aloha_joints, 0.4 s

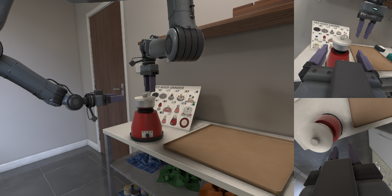R joints -17 5 -17 121 -4 -103 75, 308 -149 284, 0 0 -100, -80 -60 0, 34. L joints -24 17 -23 87 -29 30 -10, 301 18 252, 60 -80 0, -80 -60 0, 94. Torso joints 752. Base. Camera -559 -178 365, 99 5 -14, 5 -100 -5
[-0.411, 0.304, -0.404, 1.524, -0.512, 0.529, -0.169, 1.00, -0.301, 0.080, -0.304, 2.107, -0.071, -1.794, 1.310, 0.36, 0.752, 0.000, 0.000, 0.000]

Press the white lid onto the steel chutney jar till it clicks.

[-0.411, 0.303, -0.405, 1.521, -0.512, 0.531, -0.170, 1.00, -0.386, 0.106, -0.292, 2.177, -0.072, -1.778, 1.308, 0.36, 0.753, 0.000, 0.000, 0.000]
